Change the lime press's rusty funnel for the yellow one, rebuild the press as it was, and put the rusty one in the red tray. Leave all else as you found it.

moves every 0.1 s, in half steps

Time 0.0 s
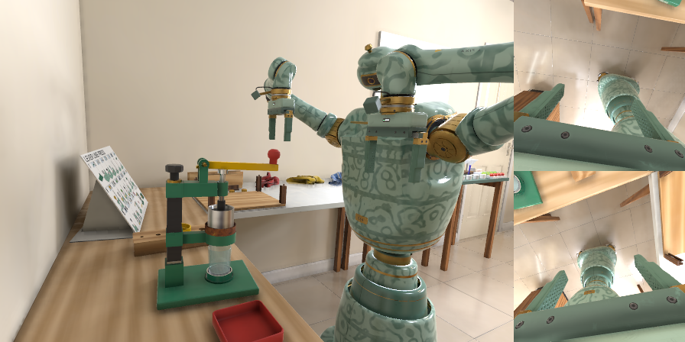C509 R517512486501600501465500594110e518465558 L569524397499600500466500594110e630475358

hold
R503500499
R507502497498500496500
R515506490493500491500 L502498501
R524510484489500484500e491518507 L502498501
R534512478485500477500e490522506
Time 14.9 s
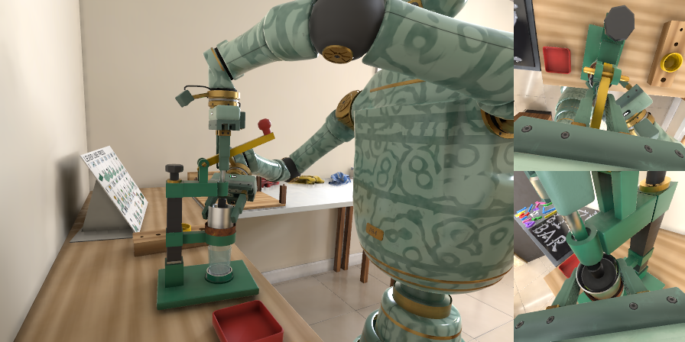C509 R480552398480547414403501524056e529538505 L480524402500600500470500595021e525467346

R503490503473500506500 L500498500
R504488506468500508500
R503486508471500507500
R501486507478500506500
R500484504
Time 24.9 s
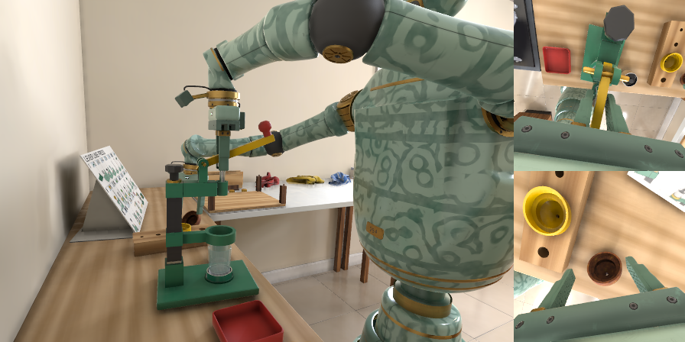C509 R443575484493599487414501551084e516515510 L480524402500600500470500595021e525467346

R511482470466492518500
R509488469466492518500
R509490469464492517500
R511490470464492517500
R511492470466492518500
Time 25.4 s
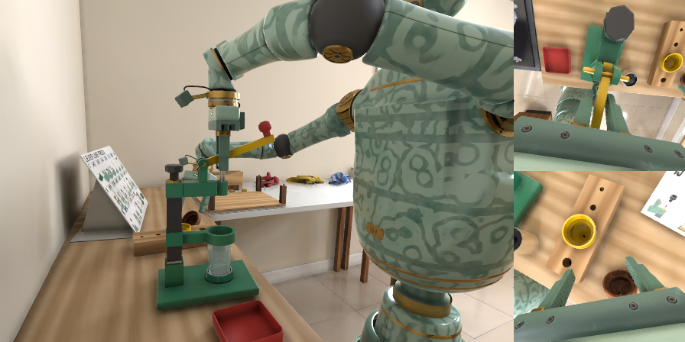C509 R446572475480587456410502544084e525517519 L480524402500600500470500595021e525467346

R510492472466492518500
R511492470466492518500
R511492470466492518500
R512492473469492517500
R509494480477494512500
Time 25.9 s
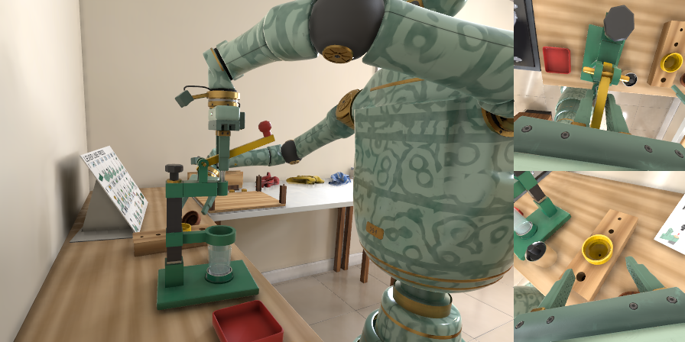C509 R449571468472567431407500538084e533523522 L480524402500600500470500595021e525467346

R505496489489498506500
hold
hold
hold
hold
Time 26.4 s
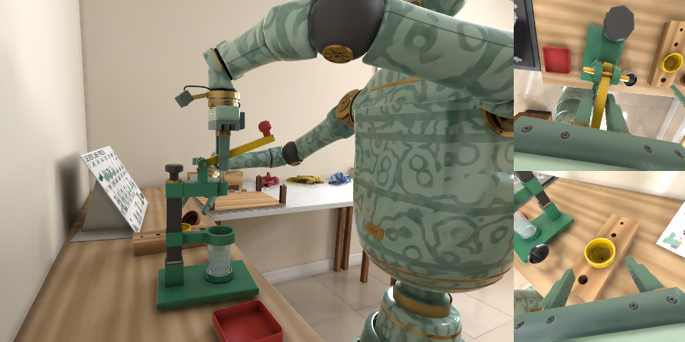C509 R449570467471564429407500538084e535524522 L480524402500600500470500595021e525467346

hold
R502498501
hold
hold
hold
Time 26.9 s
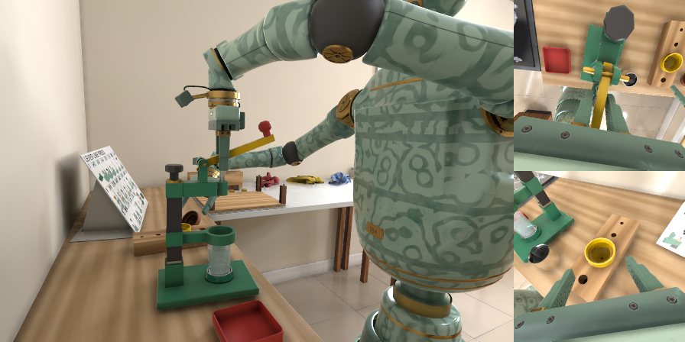C509 R449570467471564429407500538084e535524522 L480524402500600500470500595021e525467346

hold
hold
hold
hold
hold
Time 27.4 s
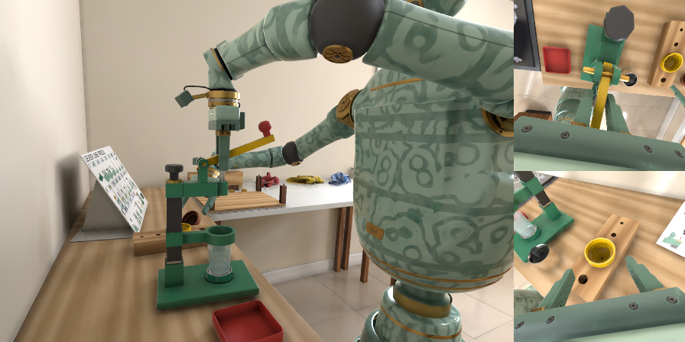C509 R449570467471564429407500538084e535524522 L480524402500600500470500595021e525467346

hold
hold
hold
hold
R488516473
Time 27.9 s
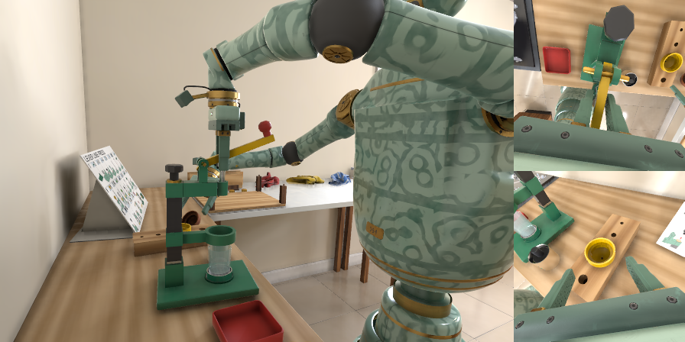C509 R449571467471564429407500538084e535524522 L480524402500600500470500595021e525467346

R475532447
R473538438
R476534446
R484526458
R490516474
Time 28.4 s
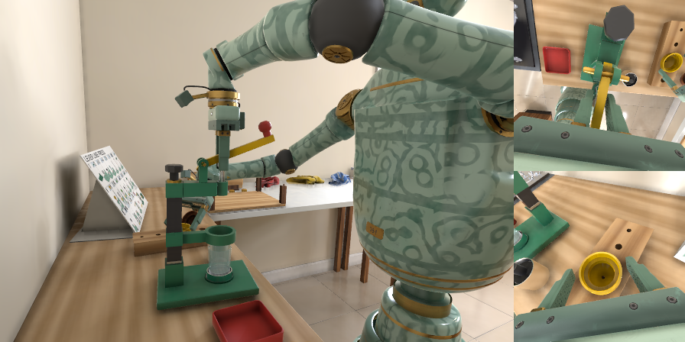C509 R443580453472564429407500537084e528531511 L480524402500600500470500595021e525467346

R497508488
hold
hold
hold
R500498500500500500493
hold
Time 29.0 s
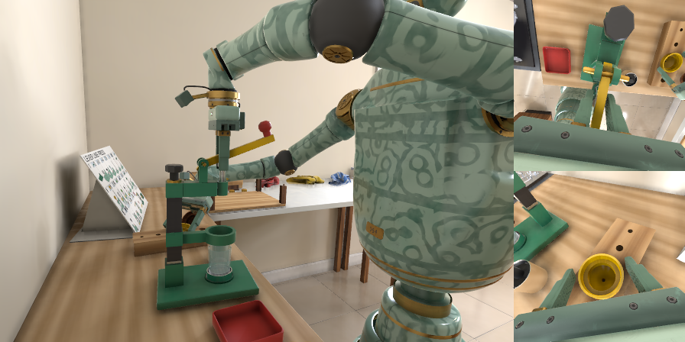C509 R442580452471564429407500537077e527532509 L480524402500600500470500595021e525467346

R501498498500500500493
hold
R502498501500500500493
R502498501
hold
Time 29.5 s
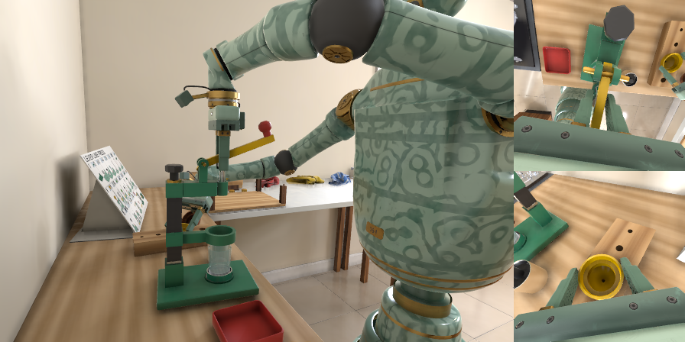C509 R442580452471564429407500537068e527532509 L480524402500600500470500595021e525467346

hold
R500496500500500500493
R500486500500500500504
R502472501
R504448502
R507430505
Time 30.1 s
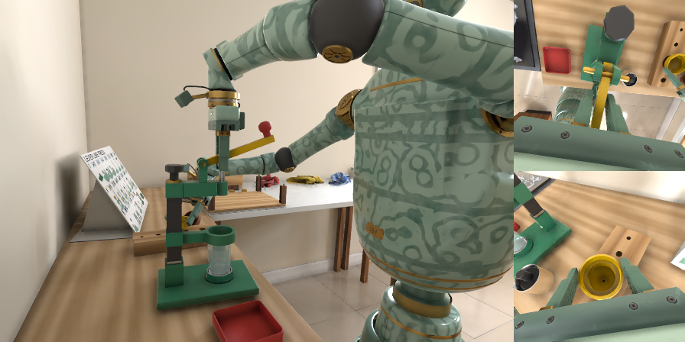C509 R442572452471565429407500538068e527529512 L480524402500600500470500595021e525467346

R523428528
R541436540497498501500
R560446503497494501500
R571460448500492500500
R574468417500492500500
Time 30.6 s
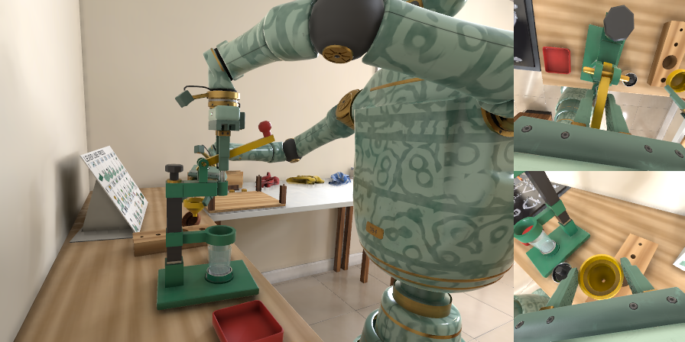C509 R455558450473565429406499535068e534521523 L480524402500600500470500595021e525467346

R571468409498492499500
R571470409498490499500
R569470413500490500500
R570470411500492500500
R568468410498492499500
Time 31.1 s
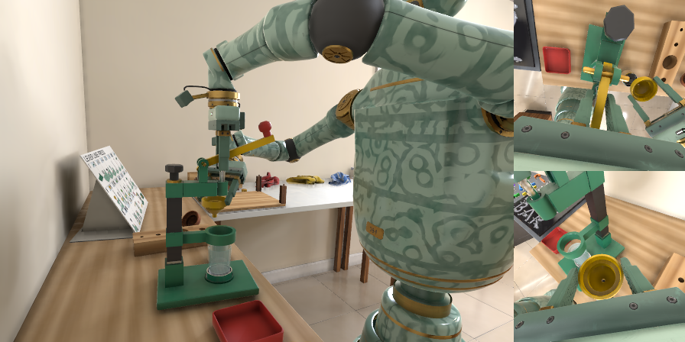C509 R474550426478564427404500528068e533521523 L480524402500600500470500595021e525467346

R567470414498492499500
R560474424500494500500
R536482453500496500500
R514494484
hold
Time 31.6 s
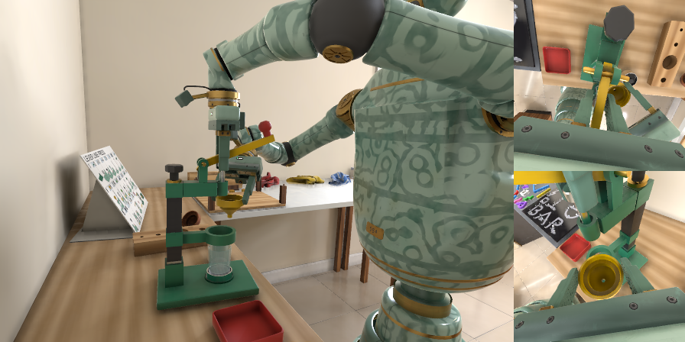C509 R484546413481564426403500524068e528525517 L480524402500600500470500595021e525467346

hold
hold
R500498500
R498500486
R493502462499500502500
R489508447
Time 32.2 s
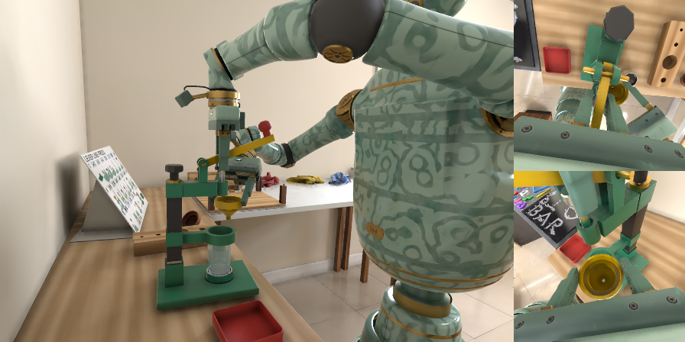C509 R483547410481564426403500524068e526526513 L480524402500600500470500595021e525467346

R487514444497500501500
R491522452497500501500
R493528466
R495530481
R498526490
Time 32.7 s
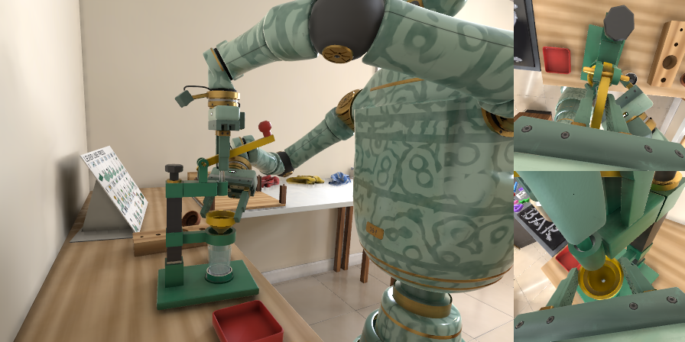C509 R480553399481563425403499524068e523533503 L480524402500600500470500595021e525467346

R502522496
R502518501
R500514500
hold
hold
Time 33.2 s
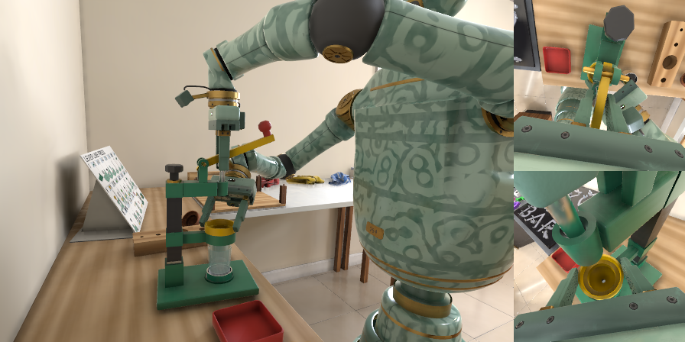C509 R480557398481563425403499524068e525535502 L480524402500600500470500595021e525467346

R502500501
R502500501500500500516
hold
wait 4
R503498503
R509494528
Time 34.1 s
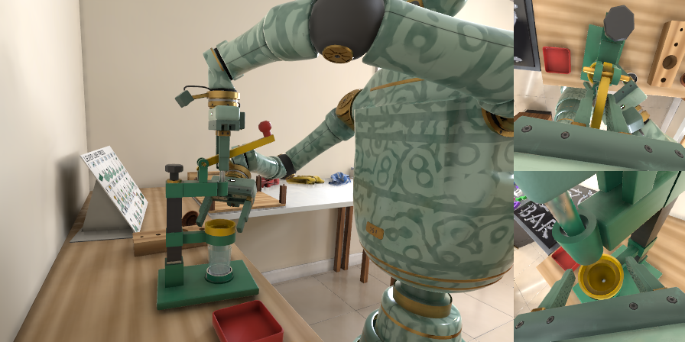C509 R480557399481563425403499524084e525535503 L480524402500600500470500595021e525467346

R515494559
R513502580 L502496501
R509514589498498499500
R499532587496496500500
R490548583
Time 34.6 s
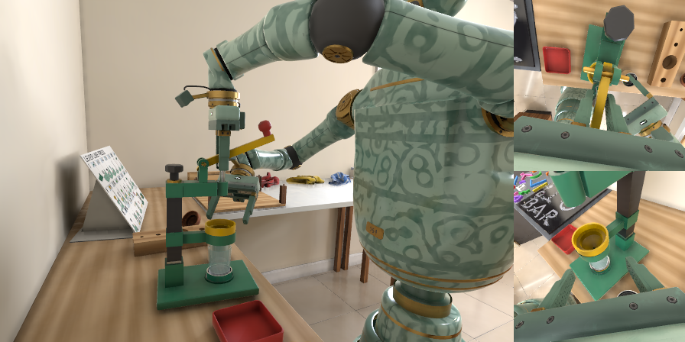C509 R482560419482562423403499523084e534527520 L480524402500600500470500595021e525467346

R484554580496498500500e541492531
R481554577493498501500
R484552572495496502500
R486546562497496503500
R493526536497498501500
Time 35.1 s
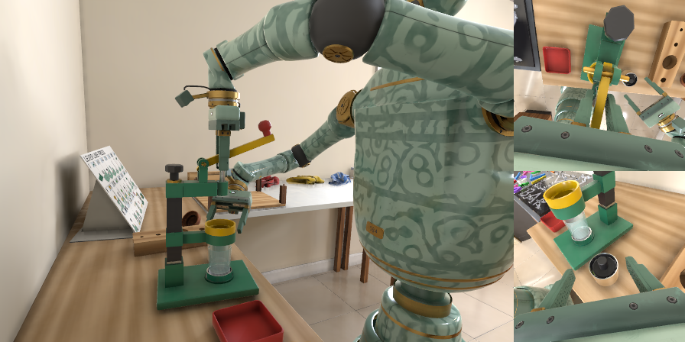C509 R478574439483558420402500520084e543527525 L480524402500600500470500595021e525467346

hold
R502500501
hold
hold
R496518479
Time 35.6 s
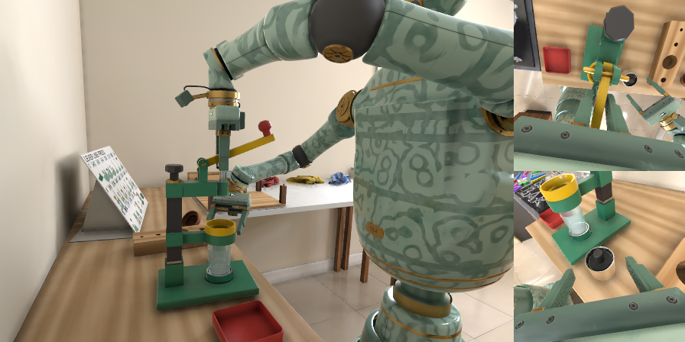C509 R477576440483557420402500520084e544527526 L480524402500600500470500595021e525467346

R491536461
R492542455
R492536459
R495530467
R497520477
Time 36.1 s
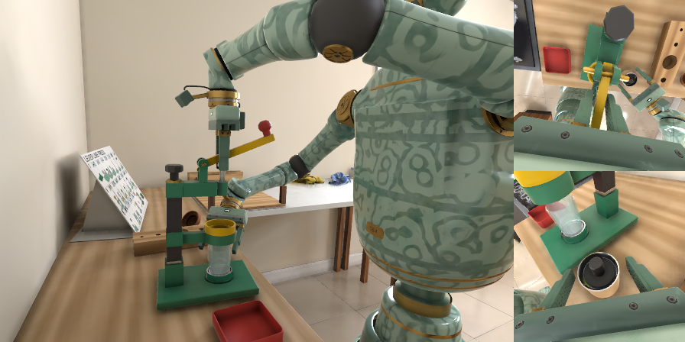C509 R475586429484557420402500520084e541536516 L480524402500600500470500595021e525467346

R499510488
hold
hold
hold
R502500501500500500460
R502500501500500500460
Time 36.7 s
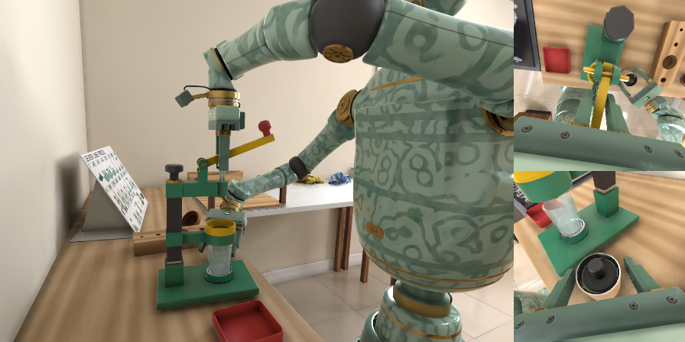C509 R475587429483557420402500520063e540537515 L480524402500600500470500595021e525467346

R501498498500500500460
R501498498500502500490
R500498500500500500490
R502498501500500500490
R503484499
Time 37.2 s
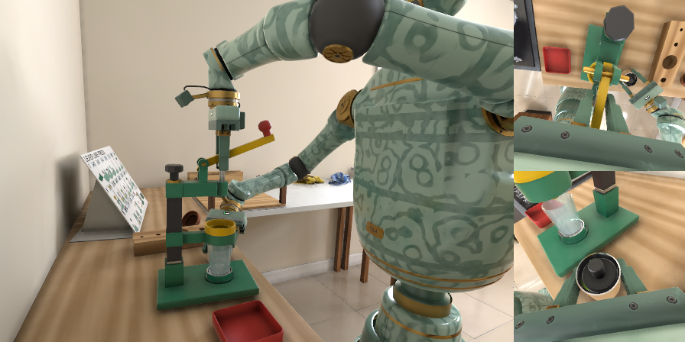C509 R475587428483557420402500521056e540537515 L480524402500600500470500595021e525467346

R503458497497500501500
R510428493492500503500
R522408486485502504500
R531398479479502504500
R535394474476502505500
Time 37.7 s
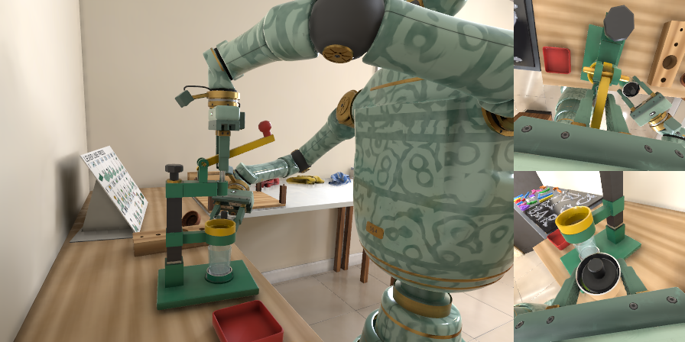C509 R479565425480547414403500523056e542531521 L480524402500600500470500595021e525467346

R533394469475502507500
R529398460475502507500
R516420448481502505500
R501456433
R492482440496500500500
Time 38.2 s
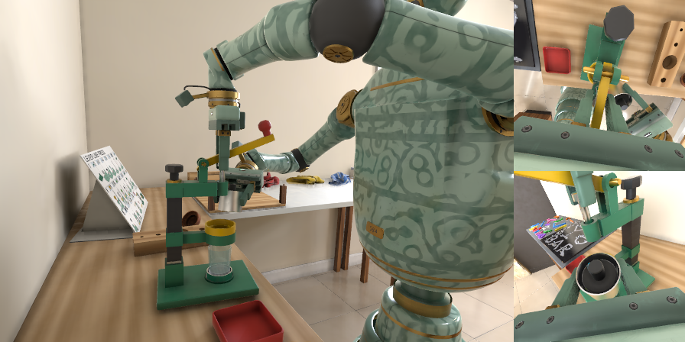C509 R483546412477533408403500524056e540530521 L480524402500600500470500595021e525467346

R494494469
hold
hold
hold
hold
R498508486499500502500
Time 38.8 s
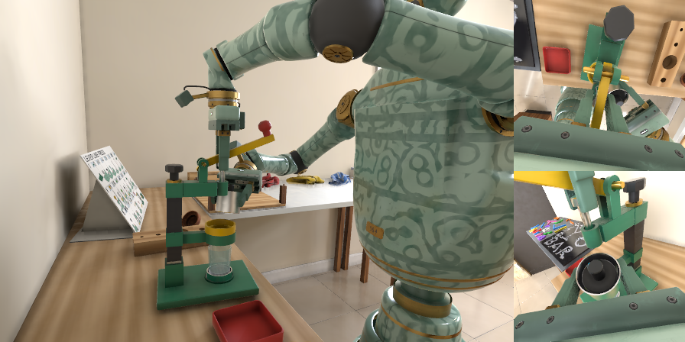C509 R483546410477533408403500524056e538532518 L480524402500600500470500595021e525467346

R494512469498500504500
R490506463
R493498466
R495494472
R496496479
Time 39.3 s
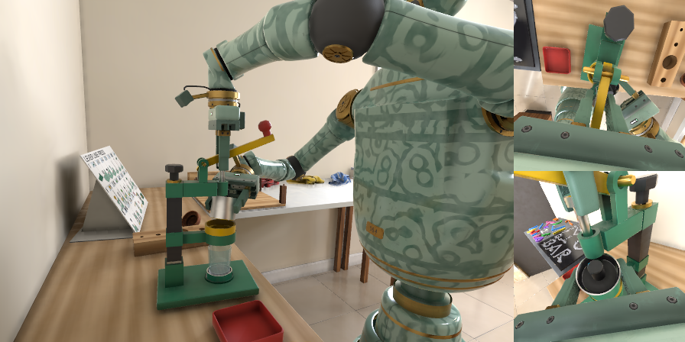C509 R481547401477532408403499524056e535537511 L480524402500600500470500595021e525467346

R498498486497500501500
R501500494497500503500
R501504498493500501500
R500506500490500502500
R500508500495500502500
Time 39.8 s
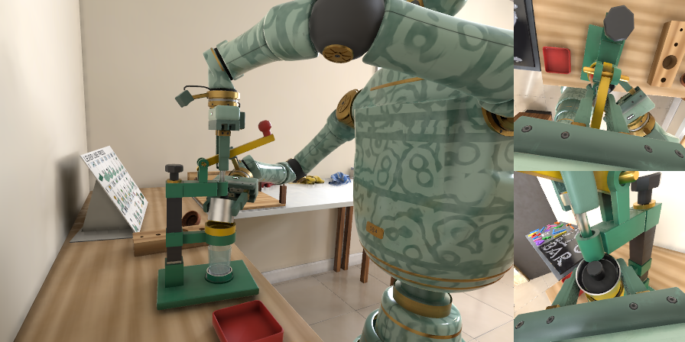C509 R480548399476527407403499524056e536539509 L480524402500600500470500595021e525467346

R503510499504500500500
R502512495517500497500
R501512492527500492500
R499510493533500490500
R498512495532502492500
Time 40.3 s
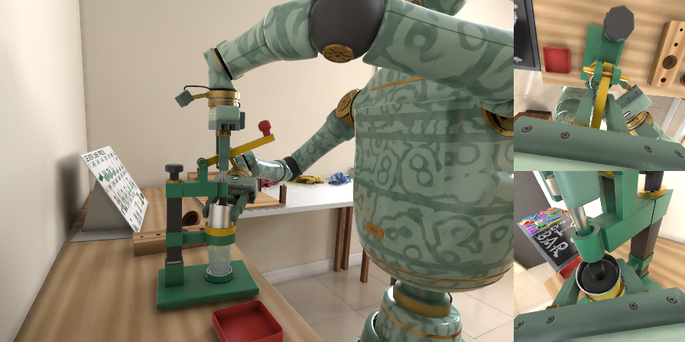C509 R480551398478543413403499524056e530537507 L480524402500600500470500595021e525467346

R498510495527502494500
R499508497519500495500
hold
R502502501503500499500
hold
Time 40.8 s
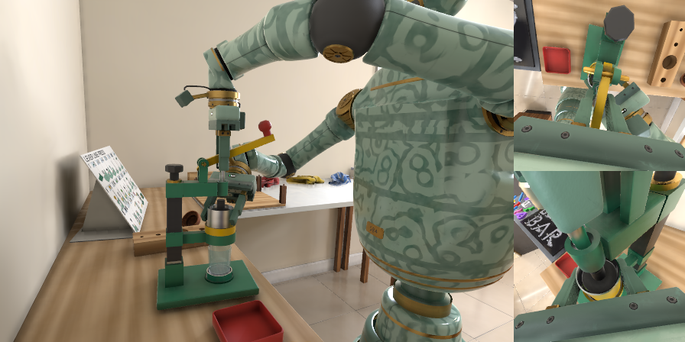C509 R480553397479557420403499524056e525534504 L480524402500600500470500595021e525467346

hold
R501502498500500500527
hold
hold
R502498501
